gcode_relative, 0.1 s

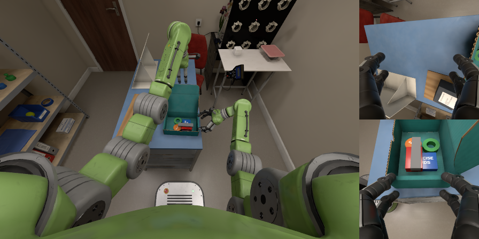R 504 -141 911, 5 71 -70, 100 -5 1, 79, tips 19 -48 147, 18 47 146, -18 47 146, -18 -48 147. L 729 -21 1136, 40 -10 -91, -91 5 -41, 120, tips 19 68 146, 18 -68 147, -18 -68 146, -18 68 147. Base. Head 0 57. Camera 101 -1 1577, 54 0 -84, 0 -100 0

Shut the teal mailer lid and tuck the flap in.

T1 G91 G1 X0.0 Y0.0 Z0.0 A0.0 B0.0 C0.0 S80.2
T2 G91 G1 X-15.4 Y0.3 Z1.4 A0.0 B-1.0 C0.0 S120.1
